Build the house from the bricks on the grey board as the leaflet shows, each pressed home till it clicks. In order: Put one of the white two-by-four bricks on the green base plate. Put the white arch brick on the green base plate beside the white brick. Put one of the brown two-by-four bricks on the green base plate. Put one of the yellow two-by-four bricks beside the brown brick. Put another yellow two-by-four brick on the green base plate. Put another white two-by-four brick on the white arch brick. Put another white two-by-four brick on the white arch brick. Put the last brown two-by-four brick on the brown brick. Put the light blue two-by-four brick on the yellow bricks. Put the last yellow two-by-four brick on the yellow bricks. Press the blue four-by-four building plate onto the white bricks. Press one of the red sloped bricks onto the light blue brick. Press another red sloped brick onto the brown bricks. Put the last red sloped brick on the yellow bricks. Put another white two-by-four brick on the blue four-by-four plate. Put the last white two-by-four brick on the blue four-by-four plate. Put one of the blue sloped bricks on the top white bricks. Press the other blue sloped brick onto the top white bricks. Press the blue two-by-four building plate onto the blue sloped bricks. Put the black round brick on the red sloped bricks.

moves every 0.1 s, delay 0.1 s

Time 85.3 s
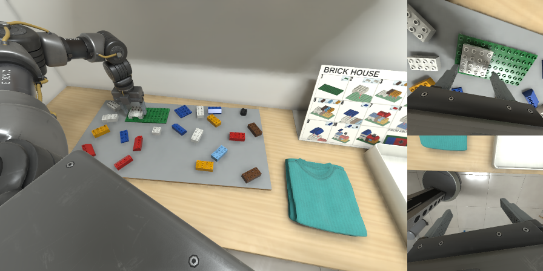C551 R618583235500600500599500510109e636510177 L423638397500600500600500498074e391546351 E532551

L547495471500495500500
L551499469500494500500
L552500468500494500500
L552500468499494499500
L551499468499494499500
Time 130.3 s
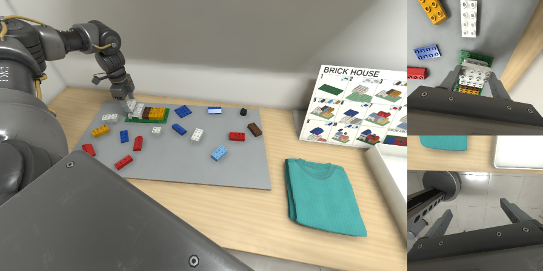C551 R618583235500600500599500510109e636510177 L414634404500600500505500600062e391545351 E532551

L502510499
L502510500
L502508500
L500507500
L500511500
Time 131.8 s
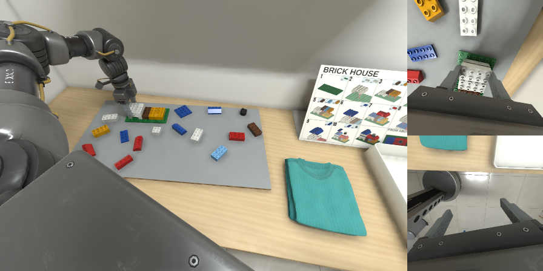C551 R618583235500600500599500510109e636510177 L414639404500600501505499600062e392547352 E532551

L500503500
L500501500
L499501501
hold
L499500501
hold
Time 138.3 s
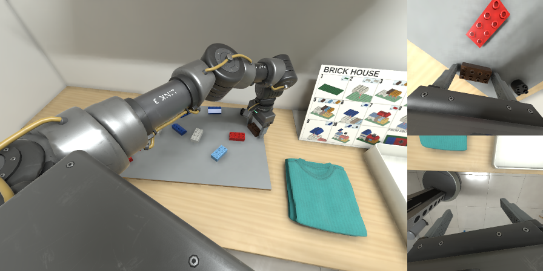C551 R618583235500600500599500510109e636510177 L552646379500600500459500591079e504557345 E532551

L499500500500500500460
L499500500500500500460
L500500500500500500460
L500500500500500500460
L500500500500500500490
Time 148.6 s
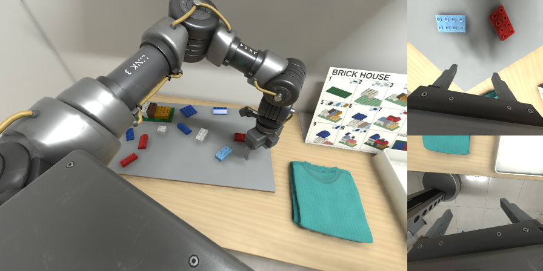C551 R618583236500600500599500510109e635510178 L543632340500600500585500553079e489537355 E532551

B500500560
R499499501 B500500556
B500500543
B500500526
R501500497 L501500498
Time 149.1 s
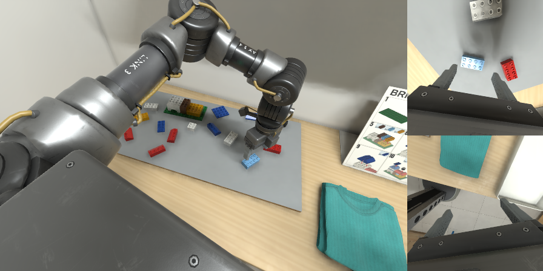C551 R618583236500600500599500510109e636510177 L543632340500600500585500553079e490537354 E532551

L502500498
hold
hold
L499500501
hold
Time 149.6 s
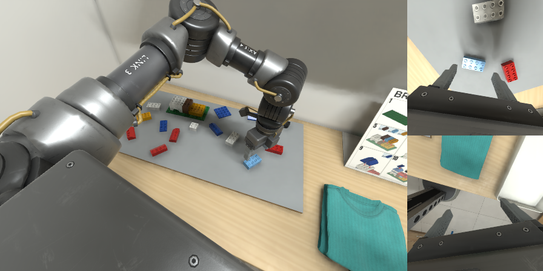C551 R618583235500600500599500510109e636510177 L543632340500600500585500553079e490537354 E532551

hold
hold
L499508498
L497516497
L496520497
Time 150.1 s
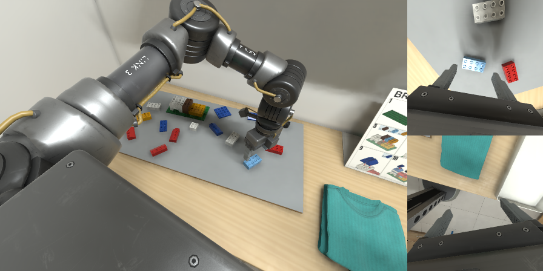C551 R618583235500600500599500510109e636510177 L542635340500600500585500553079e490539355 E532551

L497517498
L499511498
L500506499
L500503499
hold
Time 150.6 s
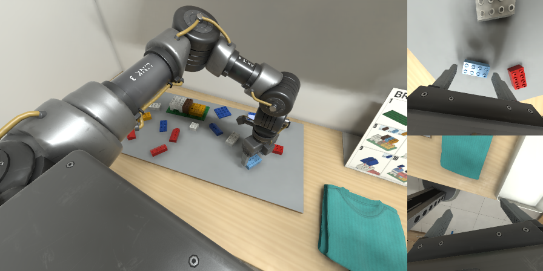C551 R618583235500600500599500510109e636510177 L542640339500600500585500553079e490543355 E532551

L500500500500499500500
hold
hold
L501502500
L502505499
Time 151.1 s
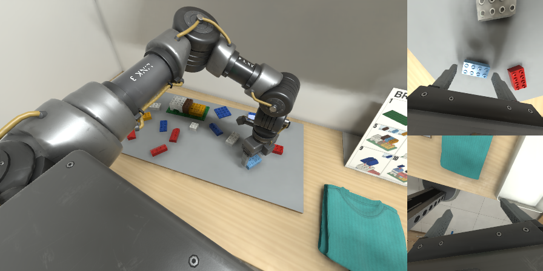C551 R618583235500600500599500510109e636510177 L542640339500600500584500554079e490543355 E532551

L502510499
L500513500
L499513501
L500509501
L500505500
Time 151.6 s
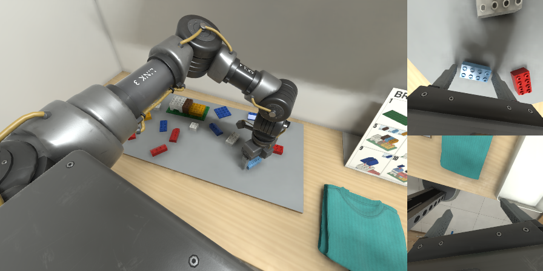C551 R618583235500600500599500510109e636510177 L542646339500600500584500554079e491547354 E532551

hold
hold
L500500500500500500460
L500500500500500500460
L500500500500500500460
L500500500500500500460
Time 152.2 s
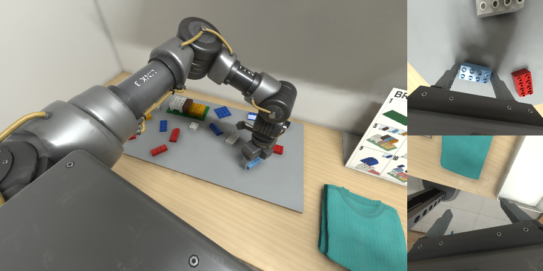C551 R618583235500600500599500510109e636510177 L543646339500600500584500554063e492547354 E532551

L500500500500500500490
L500500499500500500490
L499500499500500500490
hold
hold
hold
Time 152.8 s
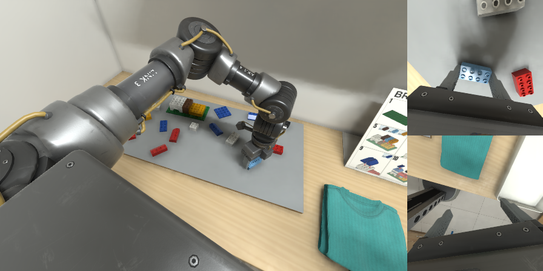C551 R618583235500600500599500510109e636510177 L542646339500600500584500554062e491548354 E532551

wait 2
L499491503500498500500
L495483506500496500500
L486482517500493500500
L477486528500491500500e471487514
L470490537500490500500e466489515
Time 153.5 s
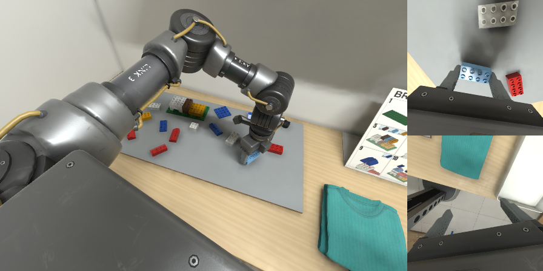C551 R618583235500600500599500510109e635510177 L537640345500600500579500561062e485543358 E532551

L466492542500490500500e462491515
L465493543500491500500e460492514
L466493542500491500500
L466492542501490500500
L465493543501490501500
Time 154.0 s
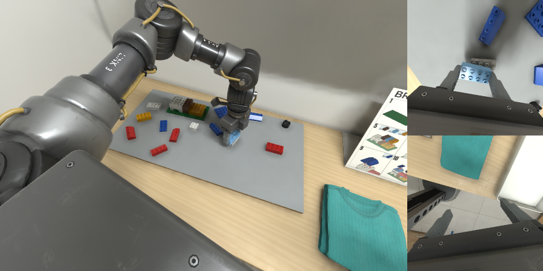C551 R618583235500600500599500510109e636510177 L521636366500600500568500574062e466539364 E532551

L465494543500491501500
L466494543500491500500
L466493542500490500500
L466493542501490500500e477495502
L465493542501490500500e481495501
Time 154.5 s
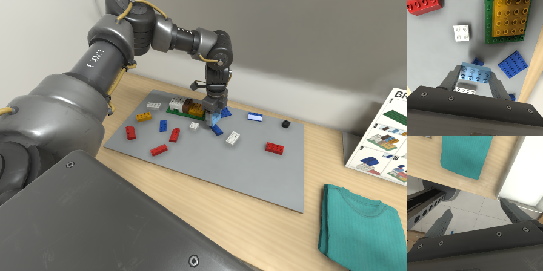C551 R618583235500600500599500510109e636510177 L503633387500600500555500584062e452538366 E532551

L466493542501490500500
L468494540500490500500
L471494536500491500500
L476498529500491500500
L481500523501491500500
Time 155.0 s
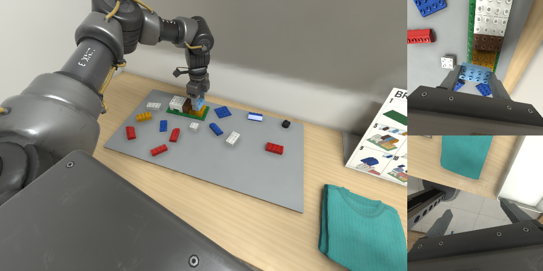C551 R618583235500600500599500510109e636510177 L488630405500600500540500592062e446538366 E532551

L488504515501491501500
L493506508500492501500
L498507503
L500504502500498500500
L500502500
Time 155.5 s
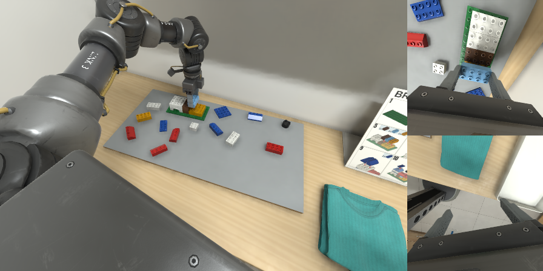C551 R618583235500600500599500510109e636510177 L485633410499600500530500595062e447541367 E532551

hold
hold
hold
hold
L501506500
L502511500
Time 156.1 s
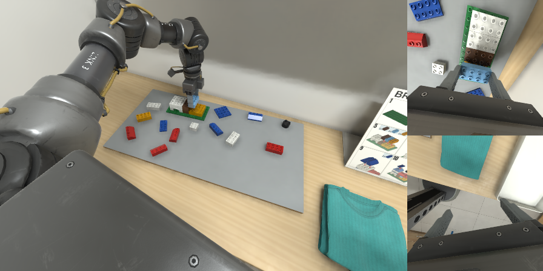C551 R618583235500600500599500510109e636510177 L485633410499600500530500595062e447542367 E532551

L501513500
L499511501
L499508501
L499507500
L500511500
